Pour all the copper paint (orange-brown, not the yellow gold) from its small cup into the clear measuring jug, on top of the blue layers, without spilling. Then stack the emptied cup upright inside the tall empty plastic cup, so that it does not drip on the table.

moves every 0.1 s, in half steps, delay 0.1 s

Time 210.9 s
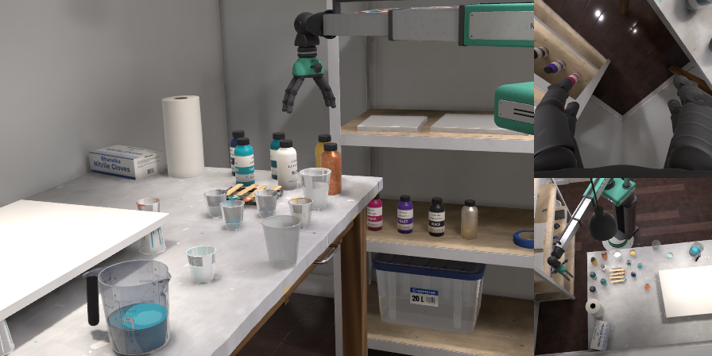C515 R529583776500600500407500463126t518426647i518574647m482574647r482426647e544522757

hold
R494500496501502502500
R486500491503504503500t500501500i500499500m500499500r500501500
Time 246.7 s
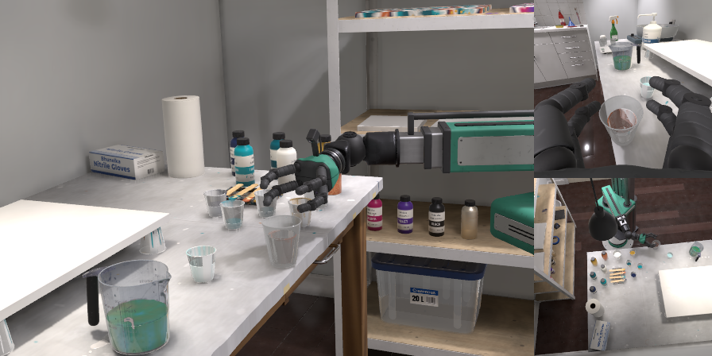C515 R507591569439515422421500562073t518455647i518544647m482544647r482457647e569582614

R547478561492500507500
R546484559495500504500t500495500i500505500m500505500r500495500
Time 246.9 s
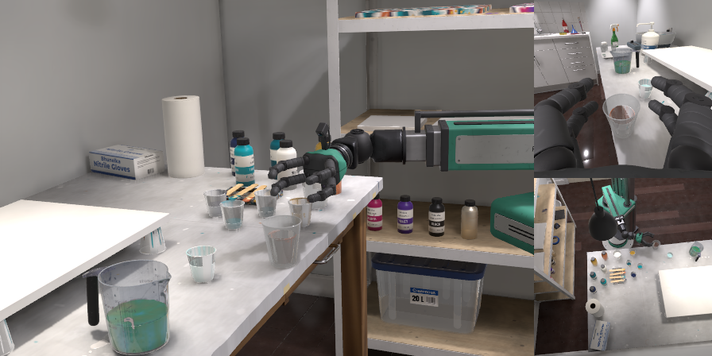C515 R512589576439510422421500562078t518453647i518547646m482547647r482453647e574582619

R538490549496500501500i500504500m500503500r500496500
R528494534m500503500
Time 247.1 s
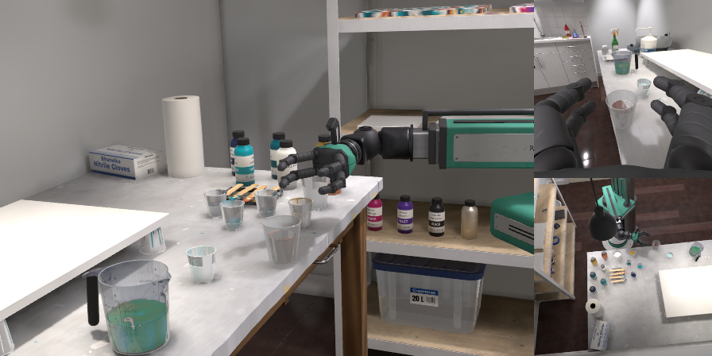C515 R516587582438509422421500562083t518450647i518549647m482549647r482451647e579582624

R517498521
R506500510m500501500
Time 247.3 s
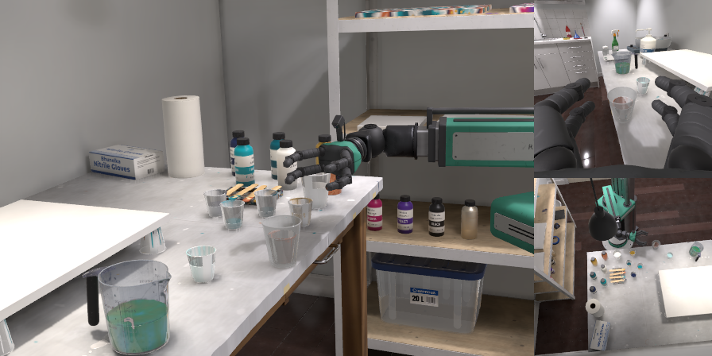C515 R518587584439509422421500562084t518450647i518550647m482550647r482450647e580582625

hold
hold
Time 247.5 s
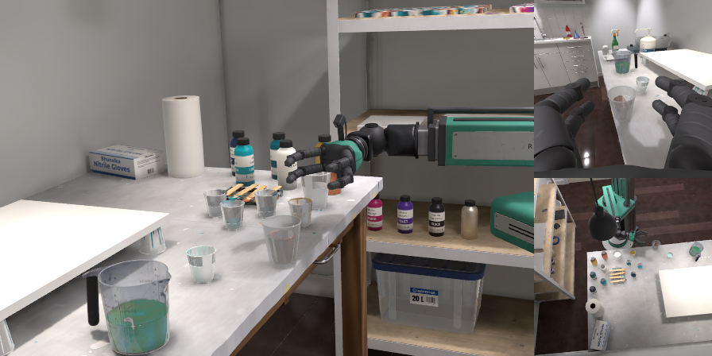C515 R519587585438509422421500562085t518450647i518550647m482550647r482450647e581582626

hold
hold
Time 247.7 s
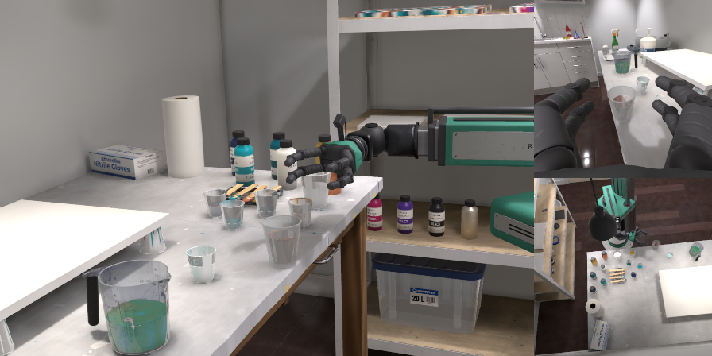C515 R519587585439509422421500562085t518450647i518550647m482550647r482450647e581582626

hold
hold
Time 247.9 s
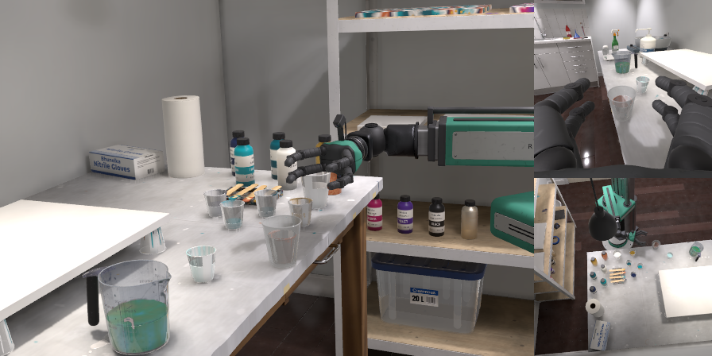C515 R519587585439509422421500562085t518450647i518550647m482550647r482450647e581582626

hold
hold
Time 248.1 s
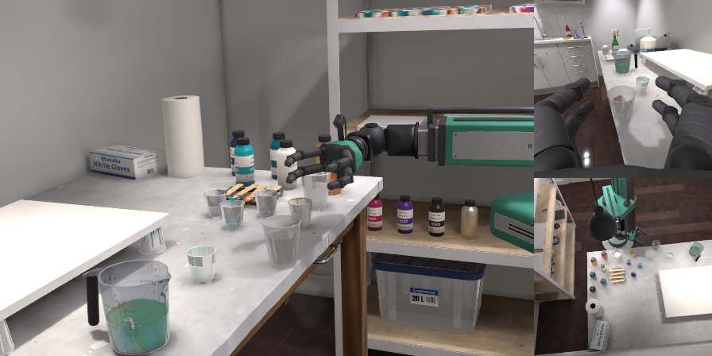C515 R519587585439509422421500562085t518450647i518550647m482550647r482450647e581582626

hold
hold
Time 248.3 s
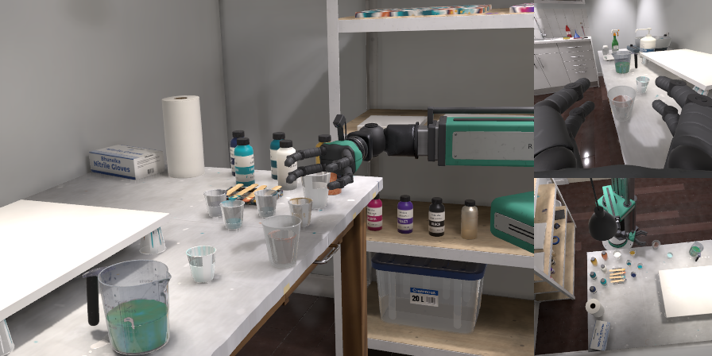C515 R519587585439509422421500562085t518450647i518550647m482550647r482450647e581582626

hold
hold
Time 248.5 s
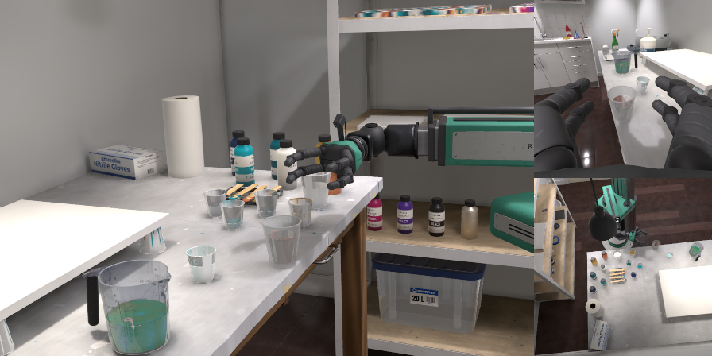C515 R519587585439509422421500562085t518450647i518550647m482550647r482450647e581582626

hold
hold
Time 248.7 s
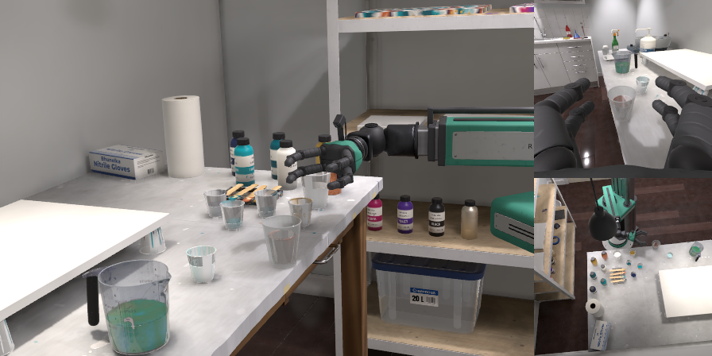C515 R519587585439509422421500562085t518450647i518550647m482550647r482450647e581582626

hold
hold
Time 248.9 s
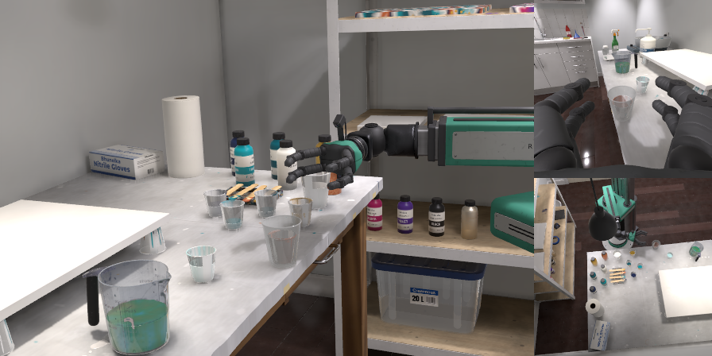C515 R519587585439509422421500562085t518450647i518550647m482550647r482450647e581582626

hold
hold
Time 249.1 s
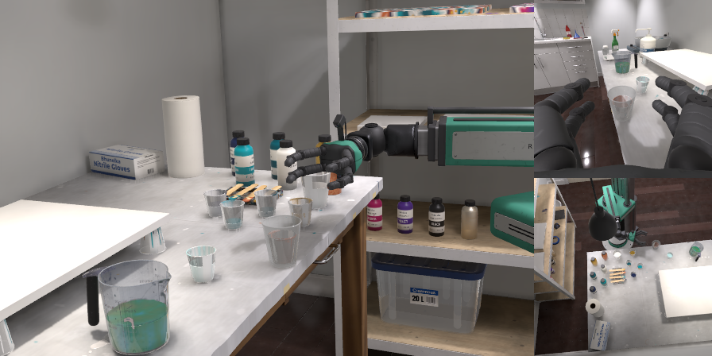C515 R519587585439509422421500562085t518450647i518550647m482550647r482450647e581582626

hold
hold
